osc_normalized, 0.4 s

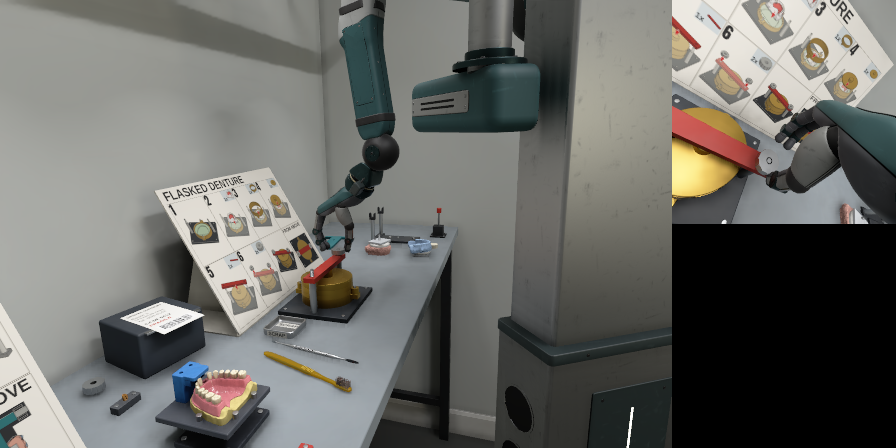R 347 292 102, 0 0 -100, 72 69 0, 40, tips 9 19 124, 24 73 125, 6 74 125. Base. Camera -580 498 364, 95 -22 -22, -23 -97 -4

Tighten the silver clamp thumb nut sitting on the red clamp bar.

[-0.021, 0.010, 0.001, -0.004, -0.001, 0.016, 0.15, 0.027, -0.004, -0.001, 0.000, 0.000, 0.000, 0.000, 0.000, 0.000, 0.000, 0.000, 0.000]
